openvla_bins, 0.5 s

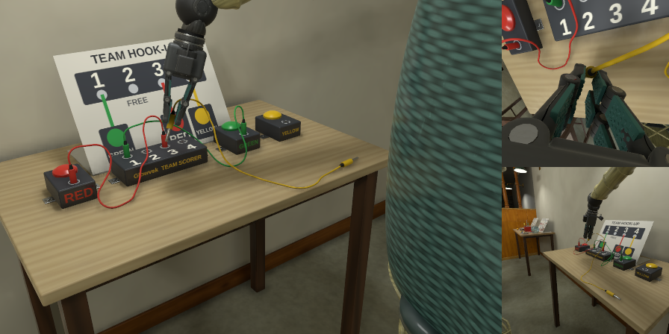R -169 -115 1032, -25 93 25, 95 20 22, 12. Camera 513, -1 -90 -43

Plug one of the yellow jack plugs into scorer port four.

134 100 184 187 93 100 0
